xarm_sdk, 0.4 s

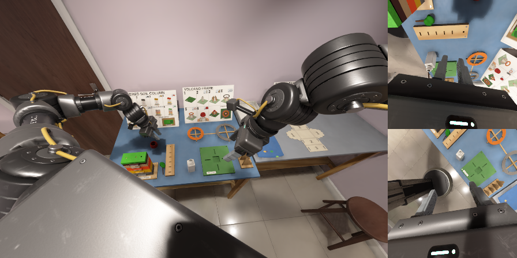R 374 35 482, -3 33 -94, 100 8 0, 74. L 426 436 233, 20 -26 -94, 94 33 11, 23. Base. Head 28 50. Camera 120 37 841, 57 30 -77, 47 -88 0
right.set_servo_cartesian([373.6, 35.3, 481.8, -179.8, -19.3, 94.7])
right.set_gripper_position(572)
left.set_servo_cartesian([425.6, 435.8, 232.9, 173.3, 18.3, 107.1])
left.set_gripper_position(177)
base.move(0.0, 0.0, 0.0)
head.move(27.9, 49.9)

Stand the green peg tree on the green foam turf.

right.set_servo_cartesian([372.5, 35.2, 482.1, -179.9, -19.3, 94.7])
left.set_servo_cartesian([424.7, 435.4, 233.7, 173.3, 18.4, 107.1])
left.set_gripper_position(131)
